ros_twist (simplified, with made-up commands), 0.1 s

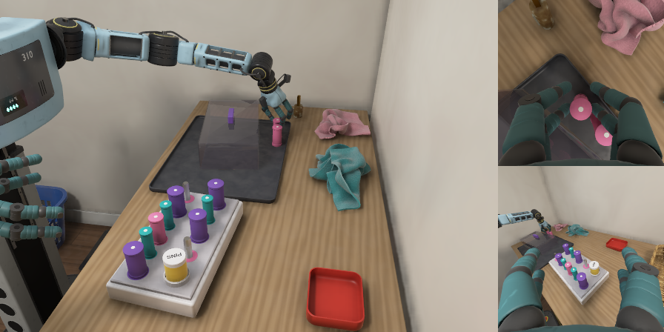R 426 -320 323, 60 76 -26, 74 -65 -17, 112, tips 19 -66 131, 19 66 131, -19 66 131, -19 -66 131. L 624 545 79, 24 35 -91, 82 -57 0, 25, tips 19 20 131, 19 -21 131, -19 -22 132, -19 22 132. Base. Camera 864 -713 682, -23 82 -53, 96 27 -1

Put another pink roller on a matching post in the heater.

right_twist: {linear: {x: 0.000, y: 0.000, z: 0.000}, angular: {x: 0.00, y: 0.00, z: 0.00}}
right_gripper: {position: 0.112}
right_thumb: {thumb_x: 0.000, thumb_y: 0.000, thumb_z: 0.000}
right_index: {index_x: 0.000, index_y: 0.000, index_z: 0.000}
right_middle: {middle_x: 0.000, middle_y: 0.000, middle_z: 0.000}
right_ring: {ring_x: 0.000, ring_y: 0.000, ring_z: 0.000}
left_twist: {linear: {x: 0.000, y: -0.001, z: 0.131}, angular: {x: 0.00, y: 0.00, z: 0.00}}
left_gripper: {position: 0.025}
left_thumb: {thumb_x: 0.000, thumb_y: 0.000, thumb_z: 0.000}
left_index: {index_x: 0.000, index_y: 0.000, index_z: 0.000}
left_middle: {middle_x: 0.000, middle_y: 0.000, middle_z: 0.000}
left_ring: {ring_x: 0.000, ring_y: 0.000, ring_z: 0.000}
cmd_vel: {linear: {x: 0.000, y: 0.000}, angular: {z: 0.00}}
